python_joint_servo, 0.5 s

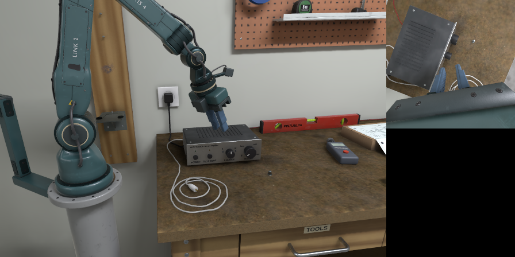R joints 42 6 132 -4 20 -21, 298 -242 1008, 33 -20 -92, -35 -93 8, 24. Camera -396 -538 1271, 82 46 -34, 48 -88 -3
arm.servo_j([0.734, 0.106, 2.298, -0.073, 0.344, -0.358])
arm.gripper.move(0.024)

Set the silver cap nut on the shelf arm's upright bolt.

arm.servo_j([0.896, 0.409, 2.121, -0.085, 0.107, -0.167])
